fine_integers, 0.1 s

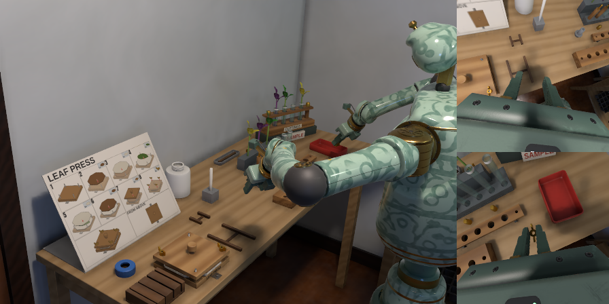R 499 -464 929, 56 -15 -81, -25 -97 0, 14. L 468 244 1023, 52 -30 -80, -49 -87 0, 42. Base. Camera -210 1419 1759, 50 -76 -42, -82 -57 4
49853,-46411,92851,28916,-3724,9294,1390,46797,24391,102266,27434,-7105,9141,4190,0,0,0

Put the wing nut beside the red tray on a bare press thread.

49852,-45591,97701,29504,-1886,9556,23,46789,24366,102272,27439,-7105,9139,4190,1,0,0
